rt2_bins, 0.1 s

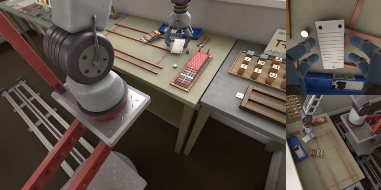R 761 -35 815, 0 0 -100, -28 96 0, 64, tips 19 -40 146, 18 40 147, -18 39 146, -18 -40 146. Base. Camera 174 -321 1225, 43 44 -78, 60 -79 -11

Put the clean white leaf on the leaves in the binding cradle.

0 129 128 126 128 128 129 124 128 128 128 128 128 128 128 128 128 128 128 128 128 128 128
